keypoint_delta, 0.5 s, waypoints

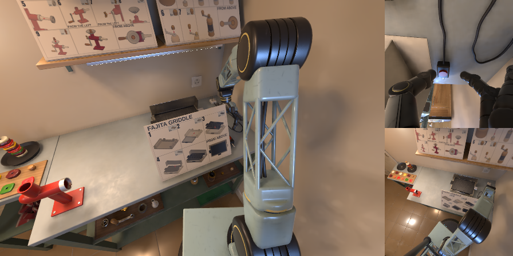R 228 632 606, 19 91 -36, 90 -2 43, 56, tips 0 -42 176, 30 125 156, 0 37 178, -30 121 160. Base. Camera 703, 0 72 69, 100 0 0

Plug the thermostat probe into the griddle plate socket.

R499509492503498500495499496t500501500i500500500m500501500r500503497 B500500500
